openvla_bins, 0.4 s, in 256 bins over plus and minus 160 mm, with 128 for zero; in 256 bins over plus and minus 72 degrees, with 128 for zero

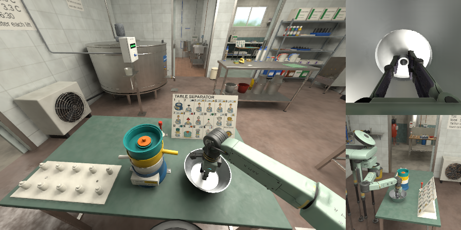R 158 291 569, 0 81 58, 23 -57 79, 22. Base. Camera 588, 0 -81 -58

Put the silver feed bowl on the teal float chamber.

128 126 127 128 128 128 21 128 128 128
